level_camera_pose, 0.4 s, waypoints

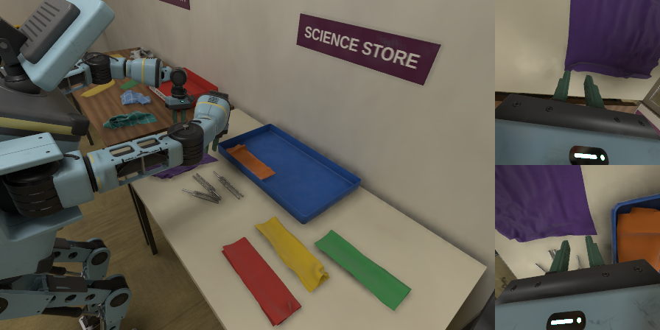R -136 645 927, -19 98 -4, 77 17 61, 30. L -299 639 1122, -9 98 -18, -78 -18 -60, 26. Base. Camera 714, 1 62 79, 100 -2 0
R466661482481598496577517561030 L425660531491598482422482440026 B500500500

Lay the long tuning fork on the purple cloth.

R471658470492600501578506563034 L411654521498599487421490439031
